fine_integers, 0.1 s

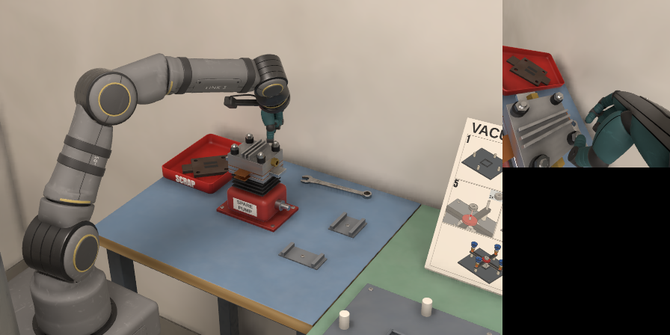R 574 -88 999, -1 -1 -100, 91 40 -1, 12, tips 14 22 90, 15 57 92, 6 37 63. Camera -676 -940 1847, 69 50 -52, 57 -82 -4
57356,-8824,99908,-17139,-26308,226,1206,1428,2198,9017,1463,5675,9162,551,3652,6252

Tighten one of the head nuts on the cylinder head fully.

57794,-9404,98657,-14718,-27756,28,1232,1438,2190,9018,1387,5690,9092,552,3653,6264
